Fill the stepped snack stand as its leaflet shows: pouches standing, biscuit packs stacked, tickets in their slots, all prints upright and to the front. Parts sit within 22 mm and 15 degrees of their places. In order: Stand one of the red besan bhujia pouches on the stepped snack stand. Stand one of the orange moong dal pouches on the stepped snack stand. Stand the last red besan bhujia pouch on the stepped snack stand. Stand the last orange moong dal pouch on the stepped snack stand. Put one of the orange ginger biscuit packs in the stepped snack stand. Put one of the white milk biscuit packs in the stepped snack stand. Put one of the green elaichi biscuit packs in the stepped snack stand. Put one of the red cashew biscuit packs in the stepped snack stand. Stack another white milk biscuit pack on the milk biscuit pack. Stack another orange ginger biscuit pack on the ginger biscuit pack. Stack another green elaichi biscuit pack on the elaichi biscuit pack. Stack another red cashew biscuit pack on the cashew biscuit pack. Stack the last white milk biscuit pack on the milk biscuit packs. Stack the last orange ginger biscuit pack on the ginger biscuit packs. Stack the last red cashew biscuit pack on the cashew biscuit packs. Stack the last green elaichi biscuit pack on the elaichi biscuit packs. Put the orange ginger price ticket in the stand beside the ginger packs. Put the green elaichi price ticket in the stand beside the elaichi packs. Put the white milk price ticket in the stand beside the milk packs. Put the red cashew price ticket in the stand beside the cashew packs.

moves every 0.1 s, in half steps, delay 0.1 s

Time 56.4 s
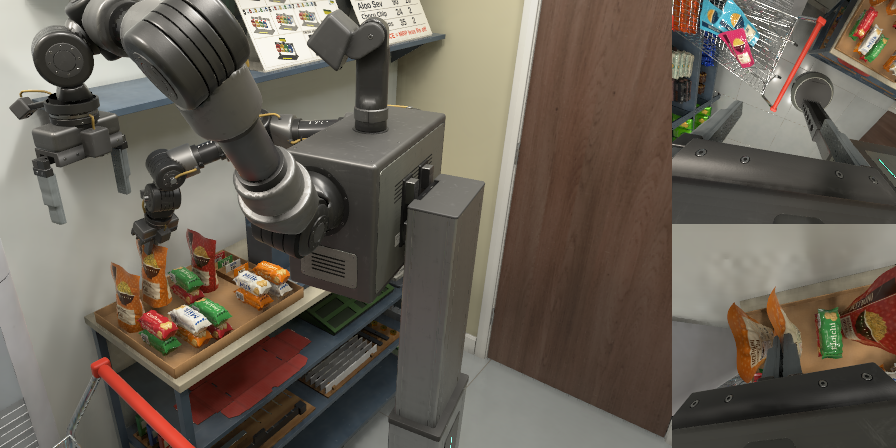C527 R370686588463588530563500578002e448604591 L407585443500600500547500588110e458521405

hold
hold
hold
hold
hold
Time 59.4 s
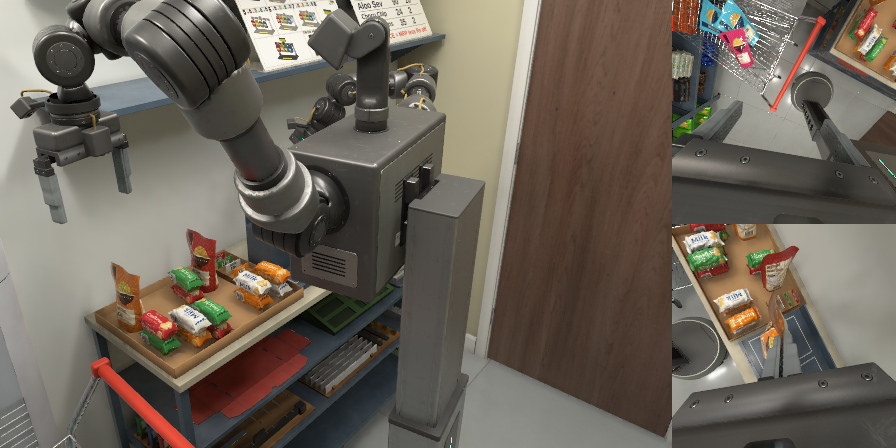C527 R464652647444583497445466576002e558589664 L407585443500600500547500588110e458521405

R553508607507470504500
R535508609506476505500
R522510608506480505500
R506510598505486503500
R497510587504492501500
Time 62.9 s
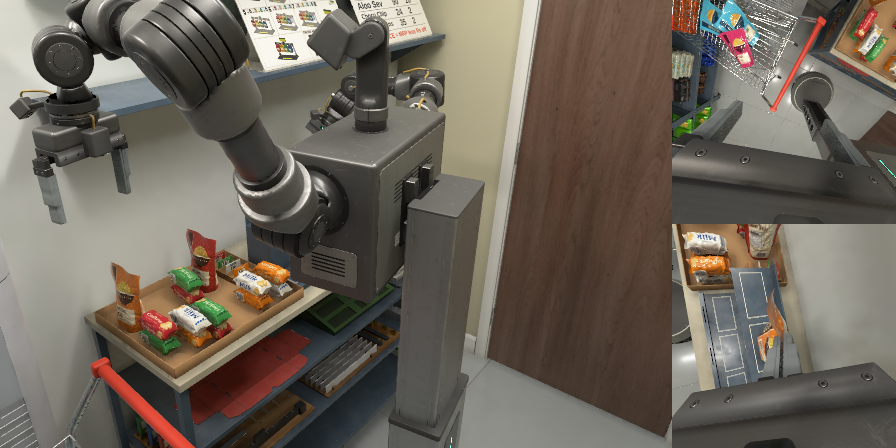C527 R473657689443581487429460558002e564593663 L407585443500600500547500588110e458521405

hold
hold
hold
hold
hold
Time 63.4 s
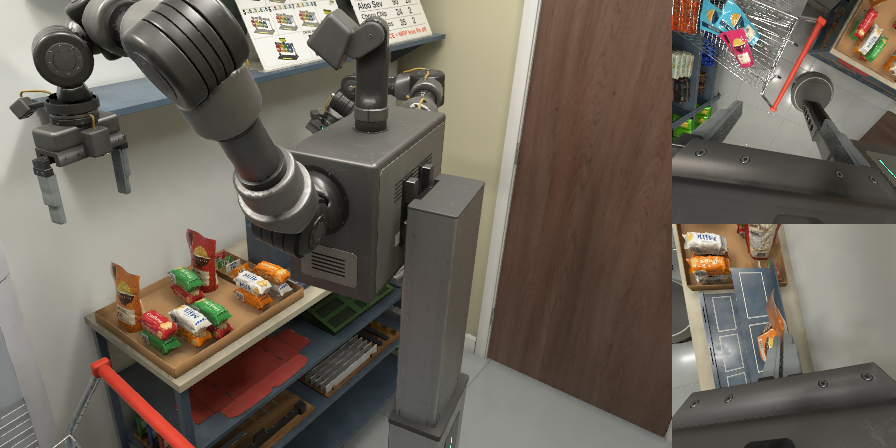C527 R473657689443581487429460558002e564593663 L407585443500600500547500588110e458521405

hold
hold
hold
hold
hold
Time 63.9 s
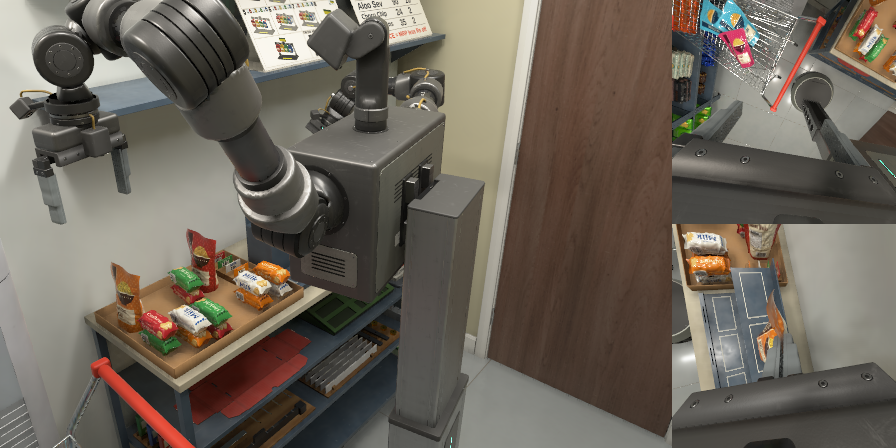C527 R473657689443581487429460558002e564593663 L407585443500600500547500588110e458521405

hold
hold
hold
hold
hold
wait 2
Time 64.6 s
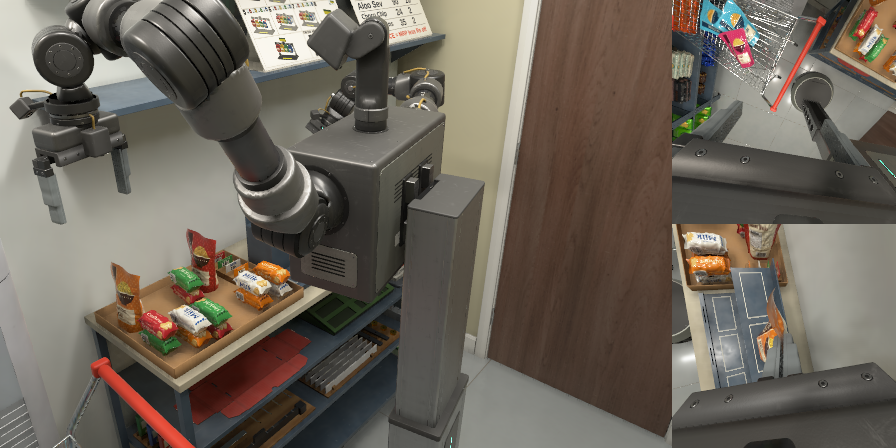C527 R473657689443581487429460558002e564593663 L407585443500600500547500588110e458521405

hold
hold
R502500493
R505504488
R506512486
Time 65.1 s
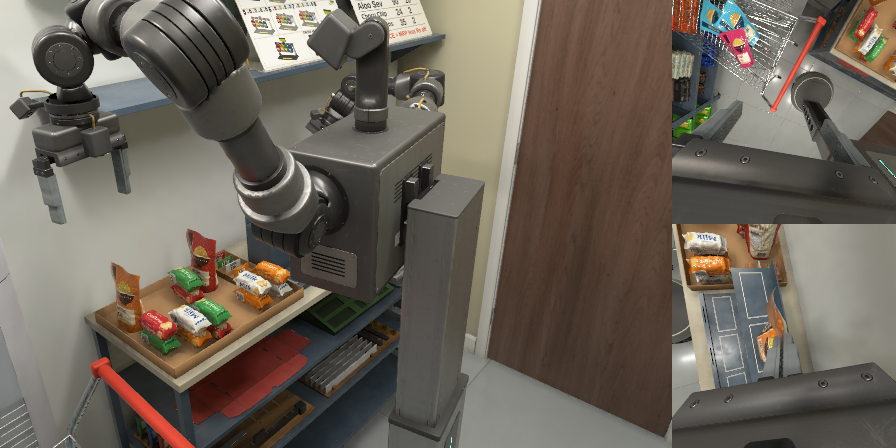C527 R473657689443581487429460558002e565593663 L407585443500600500547500588110e458521405

R505518488
R502522493
R501522498
R500518500
R500514500500500500540
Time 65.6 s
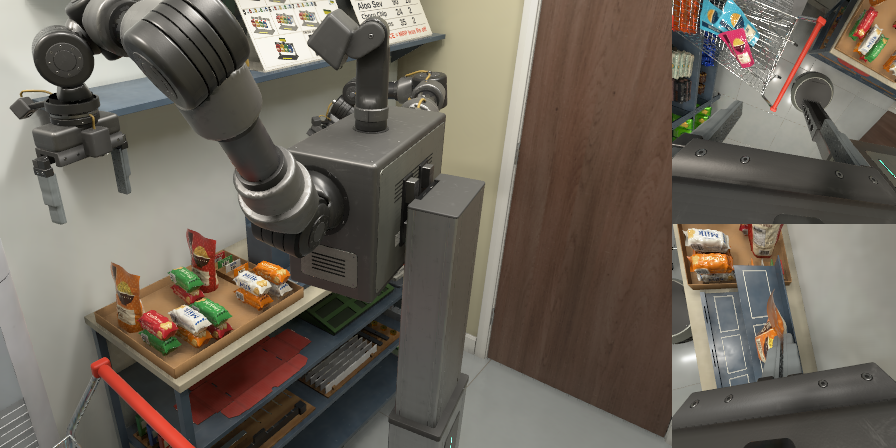C527 R474662686443581486429460558002e566595663 L407585443500600500547500588110e458521405

R500506500500500500540
R502502499500500500540
R500500500500500500540
R500500500500500500532
hold
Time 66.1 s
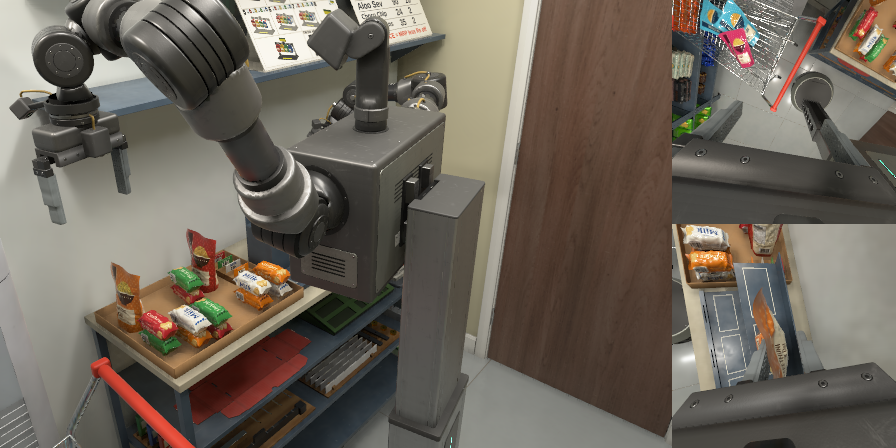C527 R474663686443581486429460558042e566595663 L407585443500600500547500588110e458521405

hold
hold
R500498500
R500482500
R499462498
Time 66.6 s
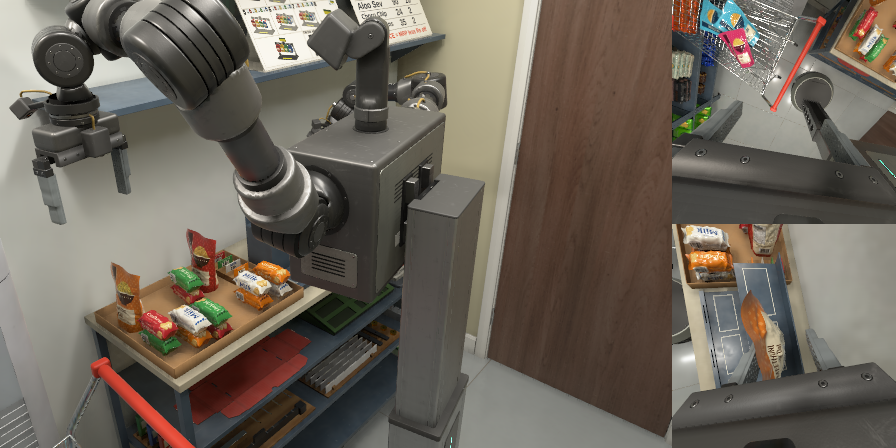C527 R474663686443581486429460558060e566595663 L407585443500600500547500588110e458521405

R502442493
R504434480500502500500
R509448441498510499500
R511474403496520495513
R502498380494526493500
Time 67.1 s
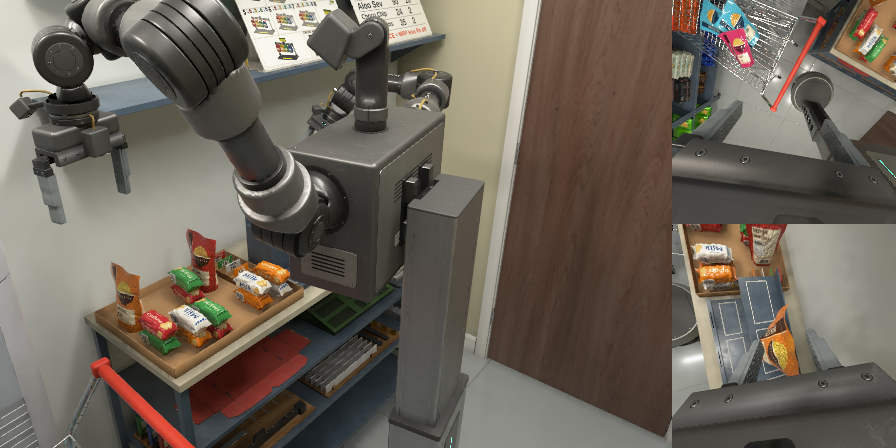C527 R474651681442581488431460561060e570594661 L406585443500600500547500588110e458521405

R483514374492528494500
R457526377492530494500
R435530388491532492500e416470525
R420530394489534493500
R418528399488536495500
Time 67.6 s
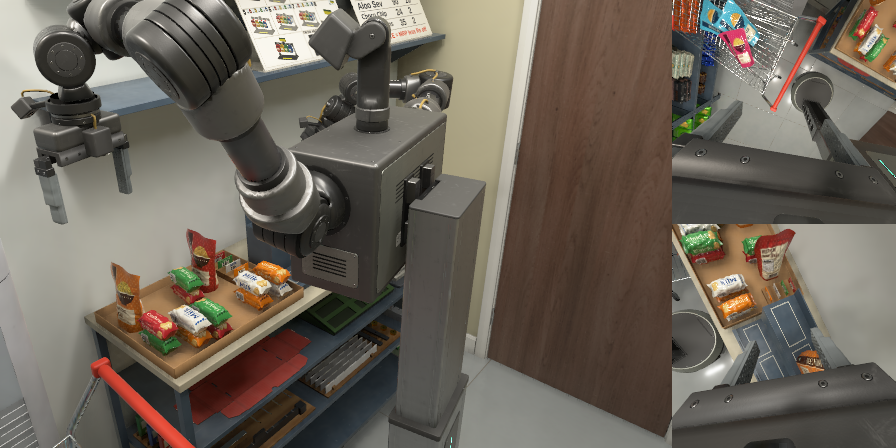C527 R468654650445584498447468579073e566592663 L407585442500600500547500588110e458521405

R418530399488536495500
R416528400488538495500e310466492
R413528405489538497500e305466471
R410528410489538497500
R400528417487538498500
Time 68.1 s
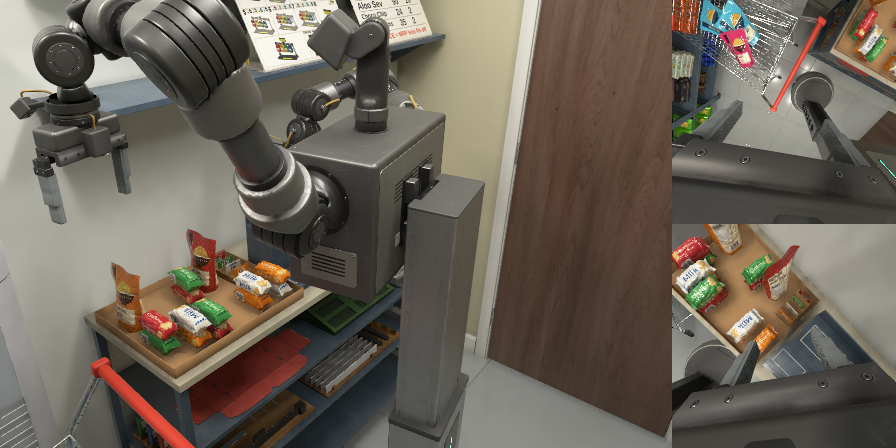C527 R444663622450586508478479595073e510582660 L407585443500600500547500588110e458521405

R392528426487538500500
R387528438490538501500
R385528445490536501500
R382528448488536502500e392518411
R381528450488534502500e407522411
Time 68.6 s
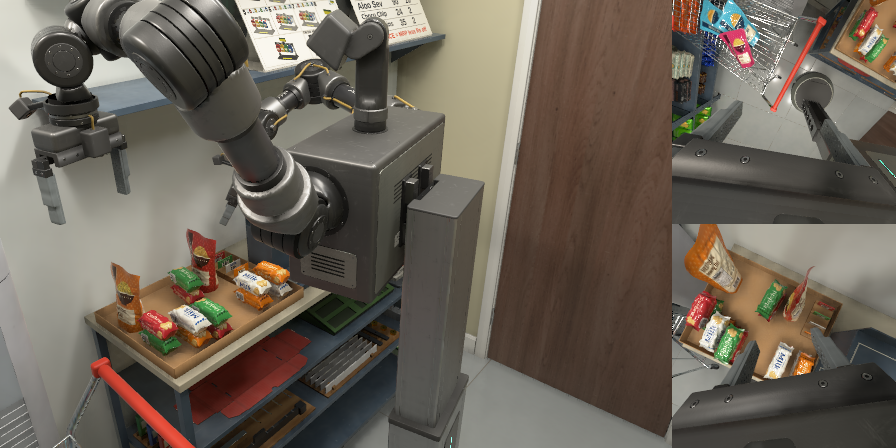C527 R417669606454588514508488599073e480584644 L406585443500600500547500588110e458521405

R379526451490532503500
R381526452493530504500
R388524454493524504500
R396522458493520504500
R422516471495516504500
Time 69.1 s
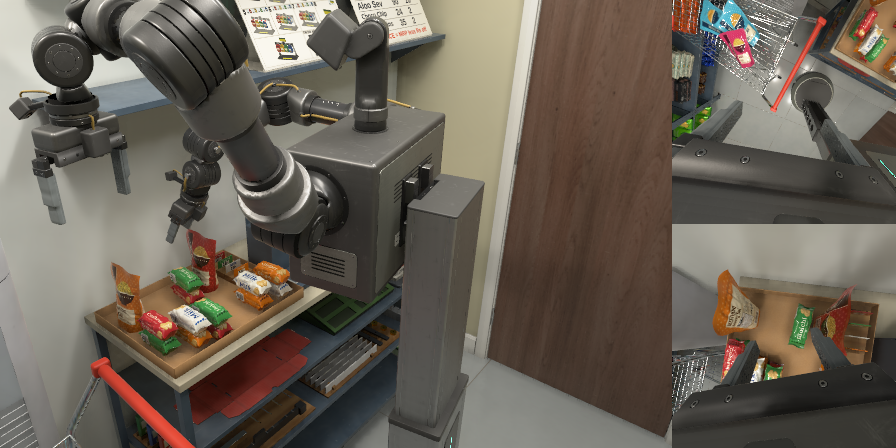C527 R387677593458589519535497594073e458592618 L406585443500600500547500588110e458521405

R446510481497510503500
R474504495
hold
R501500504
hold
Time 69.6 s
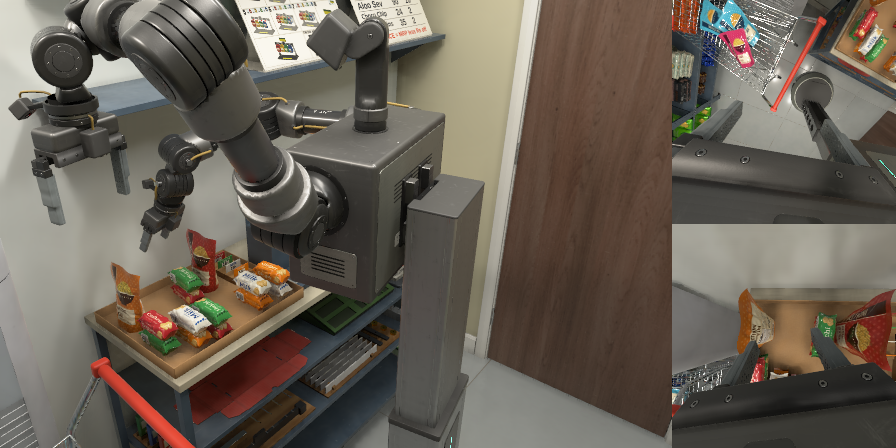C527 R374680588458589520542500591073e452597606 L406585442500600500547500588110e458521405

hold
hold
hold
R499500502
hold
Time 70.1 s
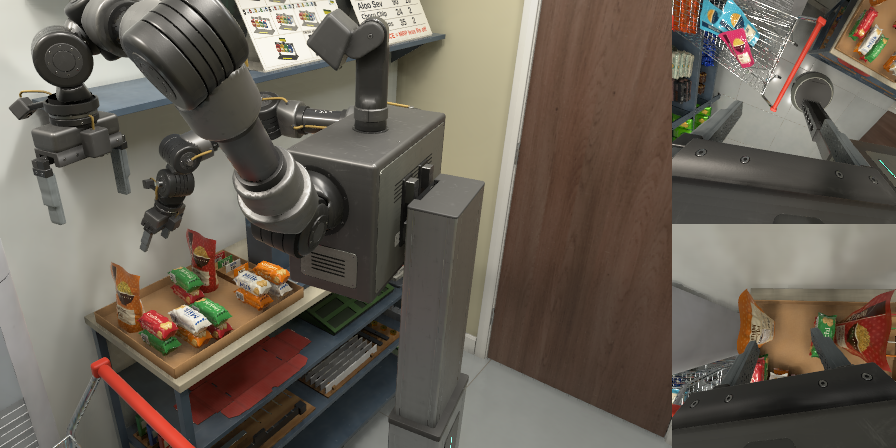C527 R374680588458588520542500591073e452597606 L406585442500600500547500588110e458521405

hold
hold
hold
B500500498
B500500489
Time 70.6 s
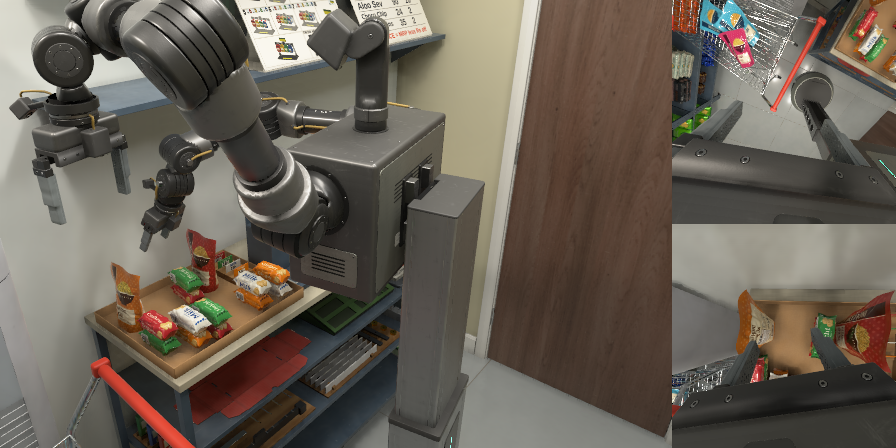C527 R374680588458588520542500591073e452597606 L406585443500600500547500588110e458521405

B500500472
R502500506500502500500 B500500455
L501498510 B500500444
L501498510 B500500440
B500500446
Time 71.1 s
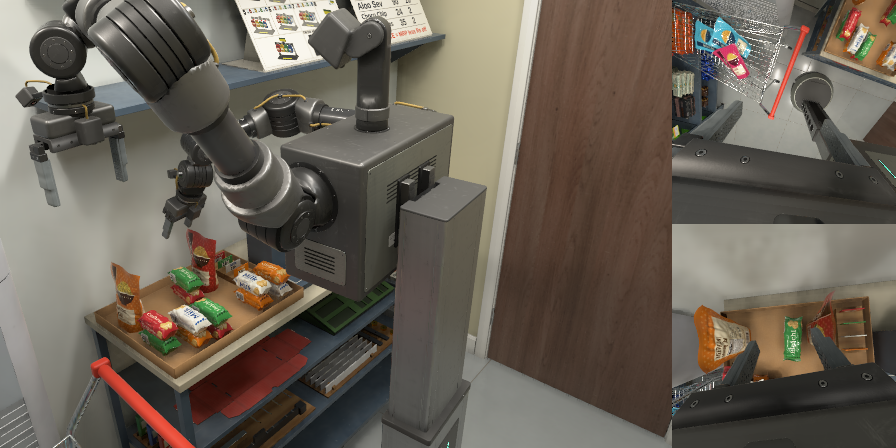C527 R390680612462588527557500582073e469597616 L397585464500600500561500579110e442521417

R502498499 B500500459
B500500475
R498496492
R496498493 L499502490
hold
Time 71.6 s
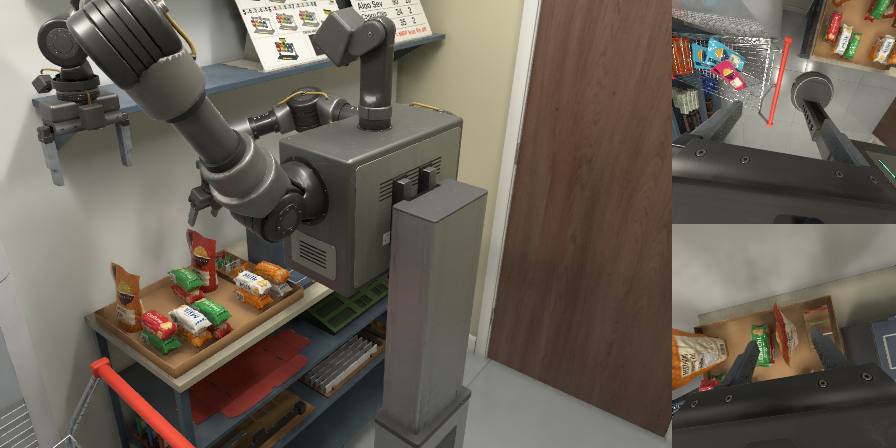C527 R399679623464588530564500577073e479597620 L395585474500600500567500574110e435521424

L500500500
hold
hold
hold
hold
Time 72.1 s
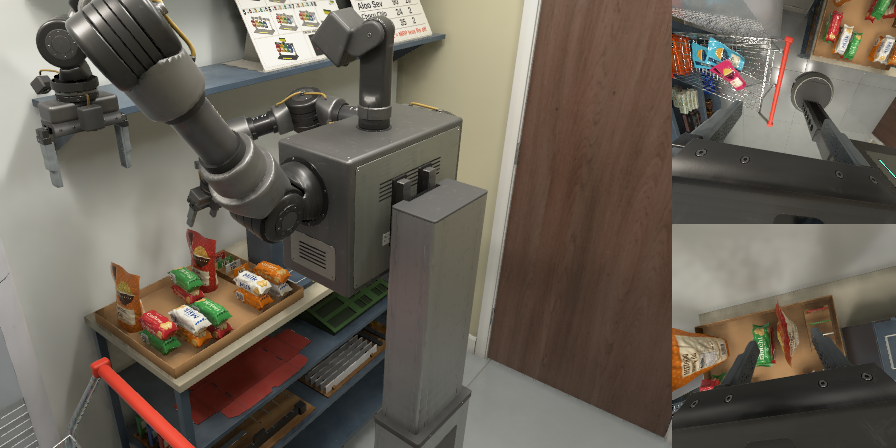C527 R399680623464588530564500577073e478597620 L395585474500600500567500574110e435521424

hold
hold
R499500498
R499500498
R497500497
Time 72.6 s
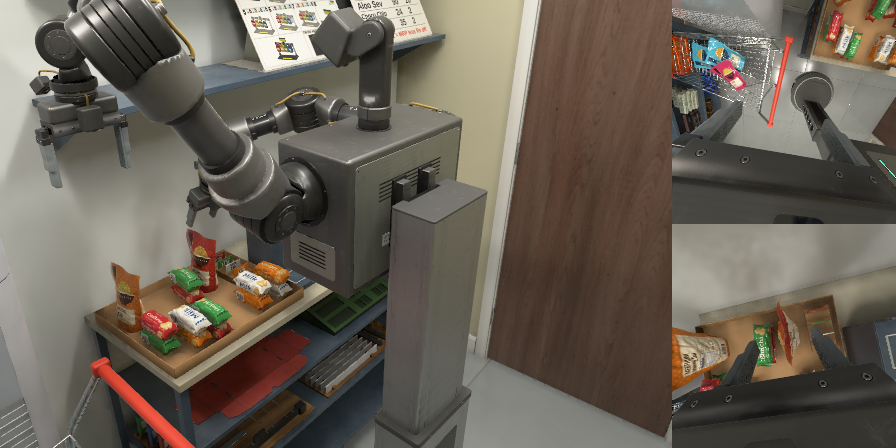C527 R399680622464588530564500577073e478597620 L395585474500600500567500574110e435521424

hold
hold
hold
hold
hold
R492516507
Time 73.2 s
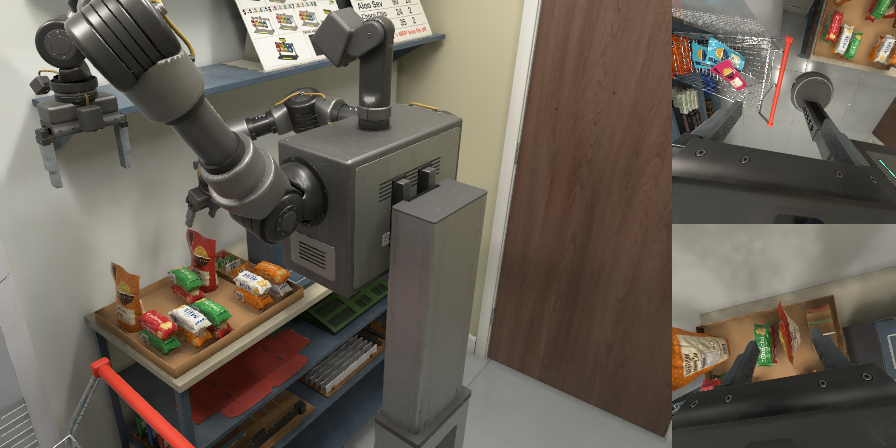C527 R398680622464588530564500577073e478597619 L395585474500600500567500574110e435521424

R483534513
R482554516
R486566515
R492564507
R499554502
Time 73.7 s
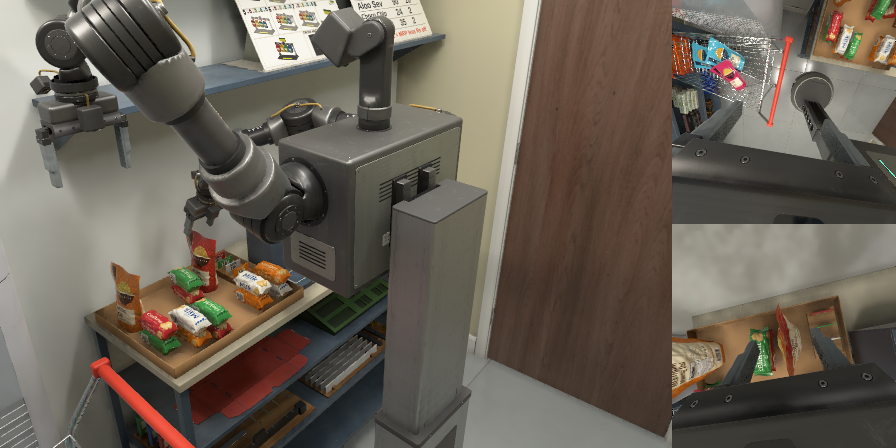C527 R395690625464589530564500577073e476605615 L395585474500600500567500574110e435521424

R502542499
R502538499
R500522500
hold
hold
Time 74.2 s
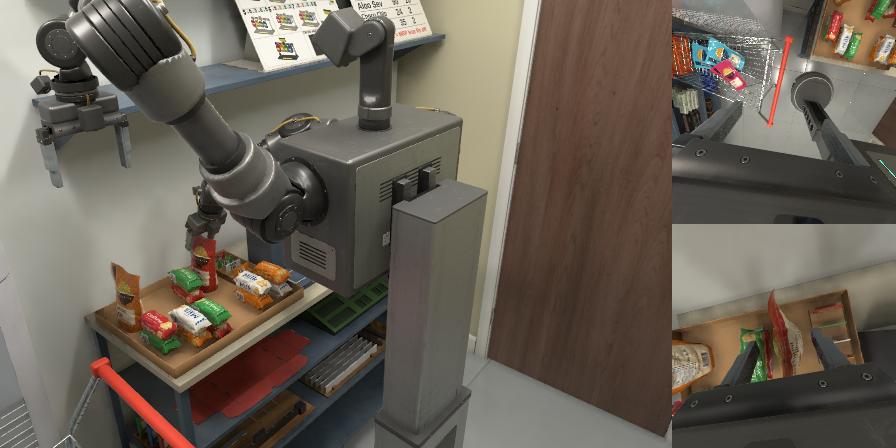C527 R395701625464588530564500577073e475613612 L395585474500600500567500574110e435521424

R501498502500500500460
R501498502500500500460
R502500501500500500460
R502500499500500500460
R500500500500500500460
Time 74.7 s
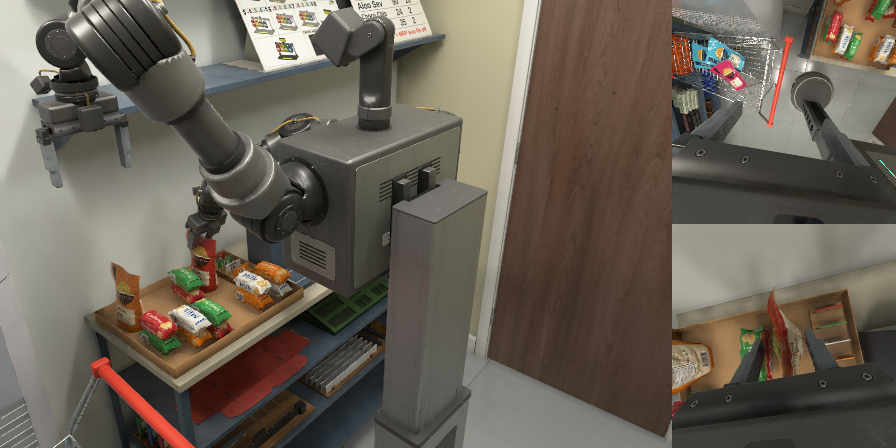C527 R395701625464588530564500577049e475613612 L395585474500600500567500574110e435521424

R500500500500500500460
R500500500
hold
hold
hold
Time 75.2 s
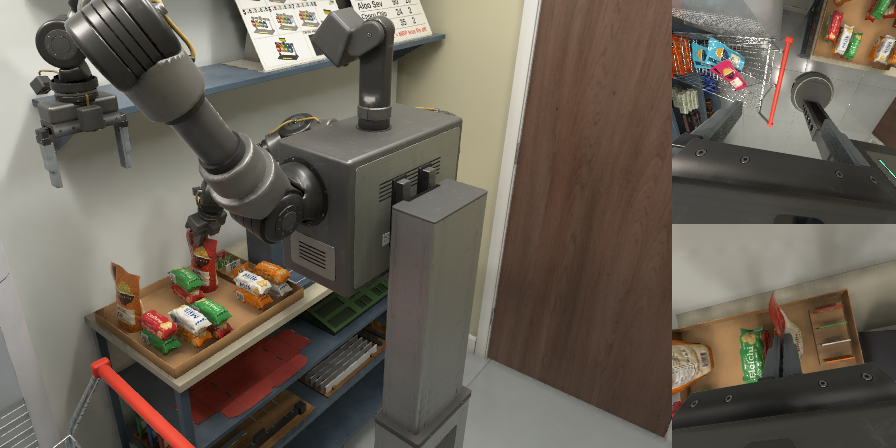C527 R395701625464589530564500577002e475613612 L395585474500600500567500574110e435521424

R500496500
R500484500
R500468500
R500450500
R502438499
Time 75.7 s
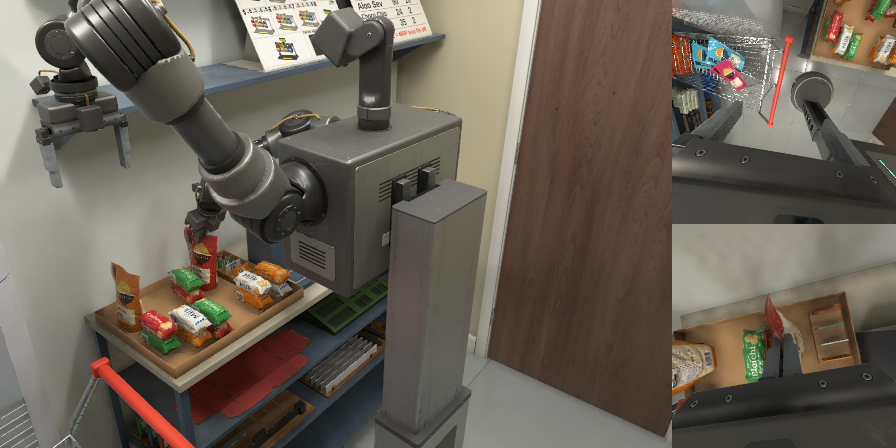C527 R395695625464588530564500577002e475609614 L395585474500600500567500574110e435521424

R502440499
R502454499
R500476500
hold
hold
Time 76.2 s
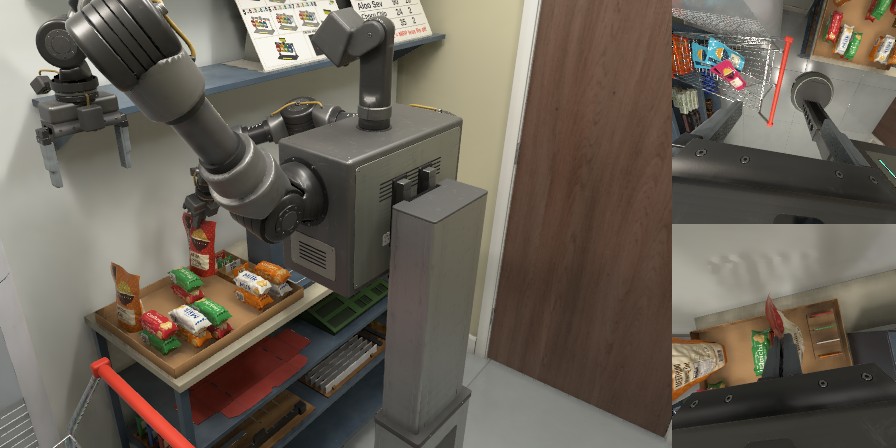C527 R395686625464588530564500577002e476603616 L395585474500600500567500574110e435521424

hold
hold
hold
hold
R501498498
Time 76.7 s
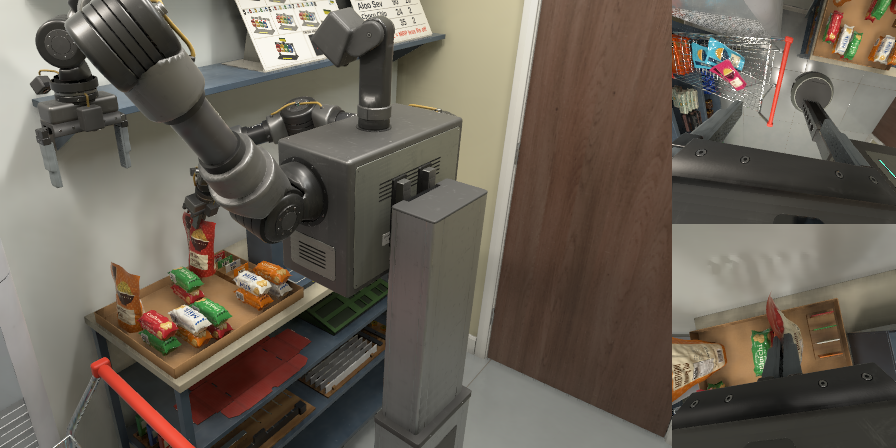C527 R395686625464589530564500577002e476603616 L395585474500600500567500574110e435521424

hold
R502498499
hold
hold
hold
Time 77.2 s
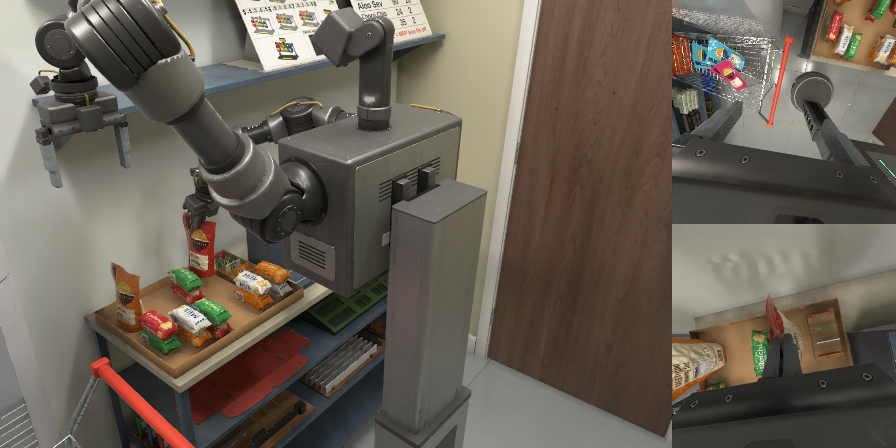C527 R395686625464589530564500577002e476603616 L395585474500600500567500574110e435521424

hold
hold
hold
R502490499
R504482499
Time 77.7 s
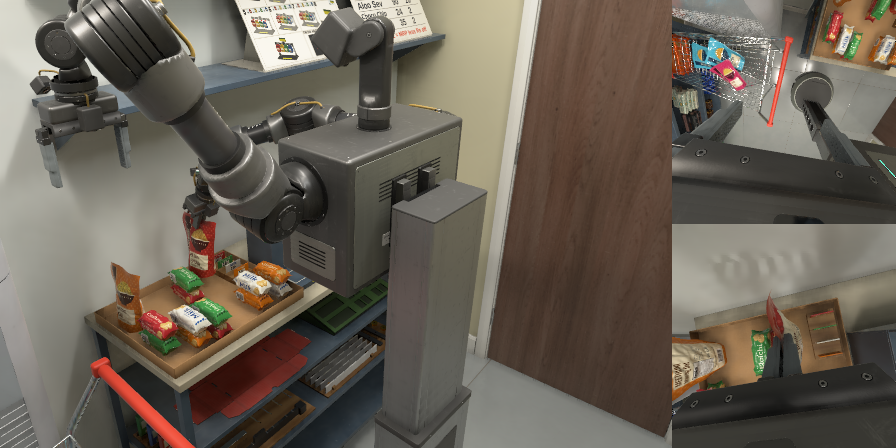C527 R395686625464589530564500577002e476603616 L395585474500600500567500574110e435521424

R510468497500498500500
R520456492500496500500
R540444488502492499500
R561442482503486497500e540446551
R584442475503482497500e551442558
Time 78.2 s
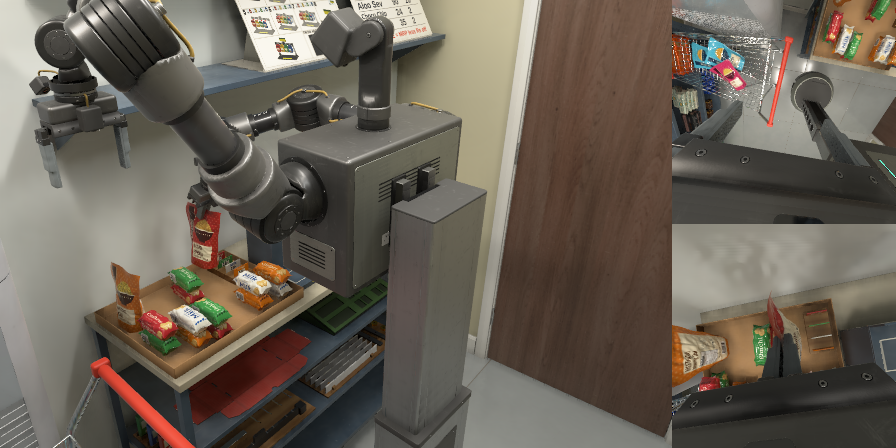C527 R403674623463588529559498581002e482593625 L394585474500600500567500574110e435521424

R602448470503478497500e560448561
R617456467505472494500e566452560
R625464471507470494500e569456555
R630468480508466493500e574458553
R626470496509464495500
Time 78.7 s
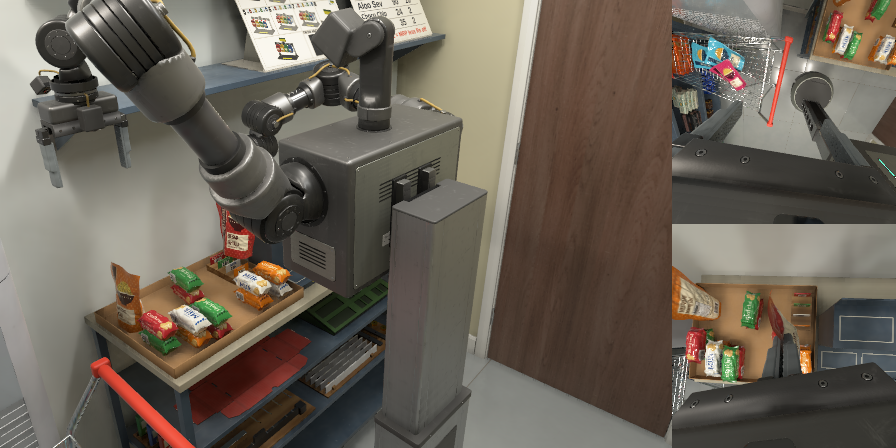C527 R429664616459588525540493591002e495583637 L395585474500600500567500574110e435521424

R622474516509464495500
R618478538509464495500
R612482560509460495500
R603486578508460498500
R597490592508460500500e693532546
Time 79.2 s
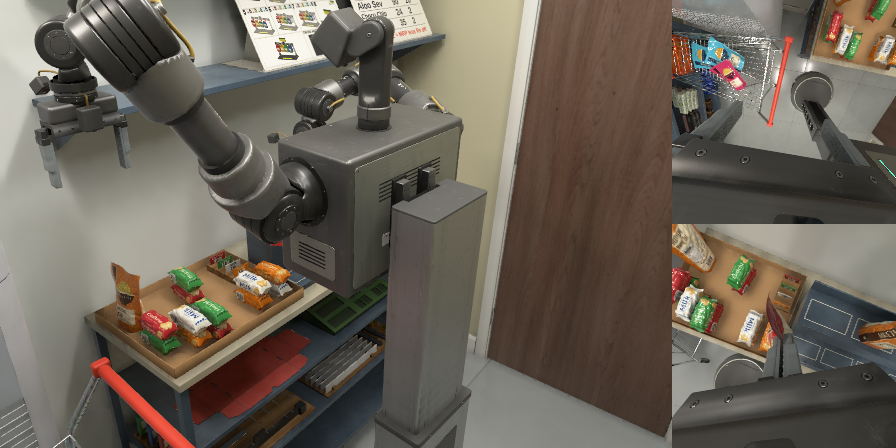C527 R459658624454587518507483598002e525578653 L394585474500600500567500574110e435521424

R592492600511460501500e698536526
R589494603511460503500e689538504
R587496601511460503500e671538486
R585496602511460503500e647536475
R585496604509460503500e628526468
